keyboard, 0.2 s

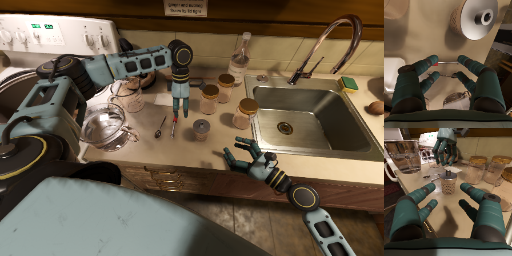R 140 470 228, -67 18 72, 73 0 68, 44, tips 18 -30 131, 19 30 131, -19 30 131, -19 -30 131. L -43 476 400, -2 97 -24, 0 -24 -97, 34, tips 19 25 131, 19 -25 131, -19 -25 131, -19 25 131. Base. Head 27 56. Camera 577, 0 83 55, 100 0 0

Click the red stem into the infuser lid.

L> a5 f6 w4 q13 j4 x1
